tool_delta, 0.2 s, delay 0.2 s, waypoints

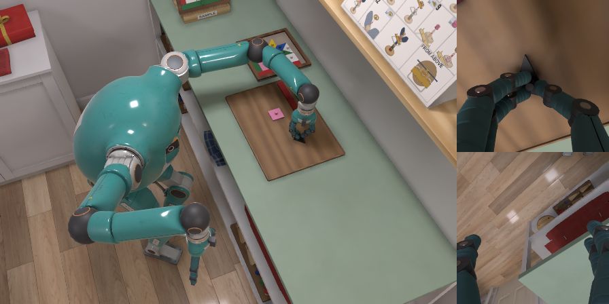R -92 1196 472, 0 100 0, 26 0 96, 126, tips 0 -75 146, 12 74 147, -12 74 147. L 264 1411 1054, 0 100 0, 99 0 -16, 3, tips 0 10 146, 12 -10 147, -12 -10 147. Base. Camera 1443, -1 82 57, 100 1 0

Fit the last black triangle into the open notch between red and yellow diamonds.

R500500500 L500500494500500500497t500499499i500502500m500501500 B500500500
